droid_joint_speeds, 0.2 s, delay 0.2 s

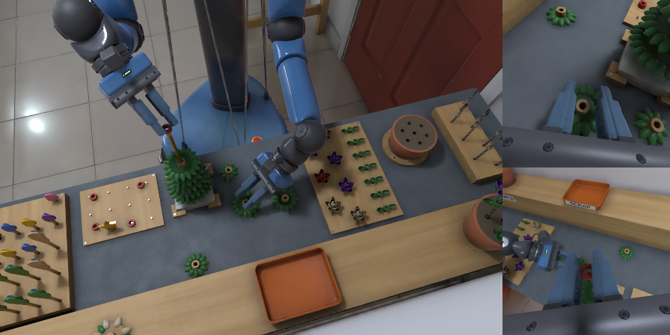R joints -17 17 128 28 -97 160, 527 29 318, 48 64 -60, 79 -61 0, 19. L joints 15 2 92 49 -73 109, 548 172 39, 51 -61 -60, -77 -64 0, 28. Torso joints 641. Base. Camera 867 241 883, -43 -7 -90, -12 99 -2

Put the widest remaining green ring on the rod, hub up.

[0.01, -0.17, -0.08, 0.00, 0.22, -0.12, 1.00, 0.01, 0.01, -0.05, 0.02, 0.02, -0.05, 1.00, 0.000, 0.000, 0.000, 0.00]
